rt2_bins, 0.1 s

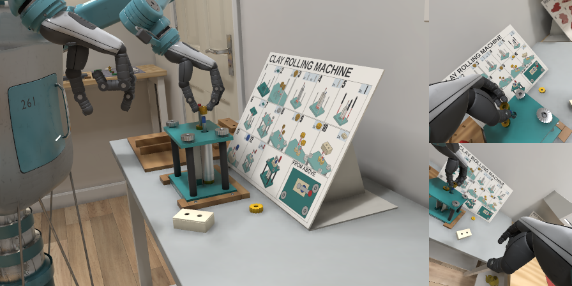R 448 -302 263, 0 0 -100, 97 26 0, 24, tips 15 19 125, 15 74 125, 6 43 74. L 527 -5 191, 4 -13 -99, -95 -32 0, 15, tips 16 -32 124, 24 -61 125, 7 -62 125. Base. Camera 730 -923 393, -19 94 -29, 98 17 -8

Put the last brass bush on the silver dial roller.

0 128 128 128 128 128 128 189 128 128 128 128 128 128 128 128 128 128 128 127 128 128 128 255 128 128 128 128 128 128 128 128 128 128 128 128
